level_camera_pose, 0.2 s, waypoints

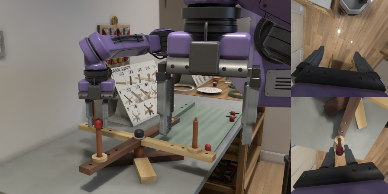R -135 283 841, 0 100 0, 100 0 -3, 32. L 78 136 381, 0 100 0, 95 0 -32, 94. Base. Camera 490, 0 24 97, 100 0 0
R466571460500600500600500497032 L519534345500600500595500468094 B500500500

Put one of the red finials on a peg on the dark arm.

R466571460500600500600500496034 L519534345500600500595500467094
